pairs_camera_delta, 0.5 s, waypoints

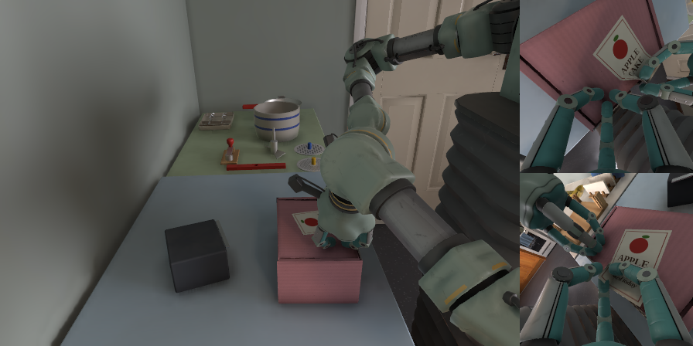R 171 76 699, -34 81 -48, -10 47 88, 12, tips 0 -15 145, 11 6 144, -14 3 145. L 143 117 637, 9 55 83, 6 -83 55, 12, tips 0 14 146, 13 -6 147, -12 -6 147. Base. Camera 509, -5 -90 -44

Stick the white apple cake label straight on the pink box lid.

R: position x=-1 y=-2 z=+5 rotation rx=+0.7 ry=+1.3 rz=-2.6 grip=-4 thumb thumb_x=+0 thumb_y=+0 thumb_z=+0 index index_x=-1 index_y=+0 index_z=+0 middle middle_x=+8 middle_y=+4 middle_z=-3 | L: position x=+0 y=+3 z=+1 rotation rx=-0.3 ry=+0.0 rz=-0.3 grip=+8 thumb thumb_x=+0 thumb_y=+0 thumb_z=+1 index index_x=+4 index_y=-11 index_z=+3 middle middle_x=-1 middle_y=-2 middle_z=+0 | base forward=+0 left=+0 turn_left=+0.0
